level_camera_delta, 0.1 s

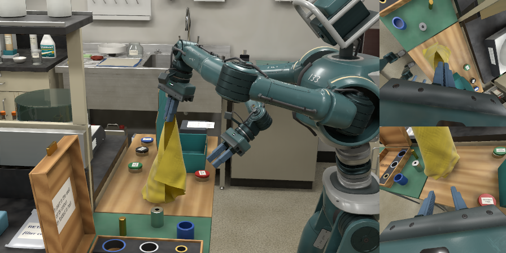R 81 634 1485, -75 61 -26, -33 0 94, 40. L -61 462 1421, -25 97 2, -67 -19 72, 2. Base. Camera 760, 0 33 94, 100 -1 0

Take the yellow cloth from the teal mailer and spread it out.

R500500500 L505502499500500499498 B500500500
